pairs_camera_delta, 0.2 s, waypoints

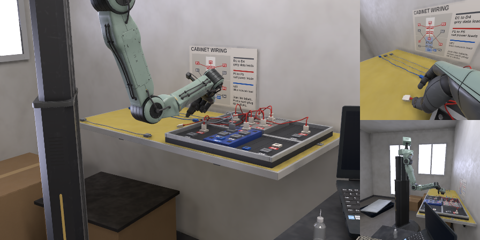R 49 -34 1994, -52 74 43, 40 -23 89, 15, tips 20 32 149, 20 81 150, 8 52 89, -14 49 79. Base. Camera 531, -2 -97 -24

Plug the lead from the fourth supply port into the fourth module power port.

position x=-35 y=+38 z=+31 rotation rx=-1.2 ry=-2.4 rz=-3.4 thumb thumb_x=+0 thumb_y=+0 thumb_z=-1 index index_x=+0 index_y=+0 index_z=+0 middle middle_x=+0 middle_y=+1 middle_z=+0 ring ring_x=+0 ring_y=+0 ring_z=+0 | base forward=-1 left=+0 turn_left=+0.0
